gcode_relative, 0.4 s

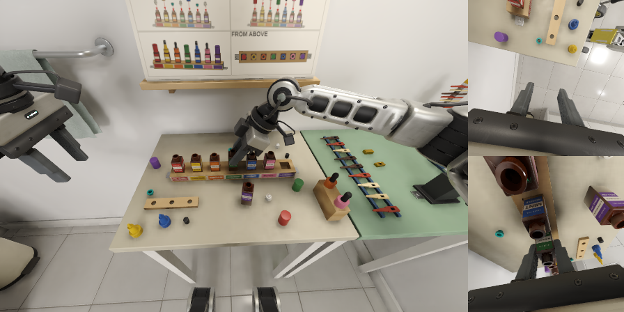R 438 -1 75, -2 50 -87, -100 -4 0, 28. L 319 311 172, 0 0 -100, -100 -5 0, 43. Base. Head 0 45. Camera 121 0 393, 71 0 -71, 0 -100 0

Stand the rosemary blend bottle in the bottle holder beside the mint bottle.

T1 G91 G1 X-0.4 Y0.2 Z-10.8 A0.0 B0.0 C0.0 S0.4
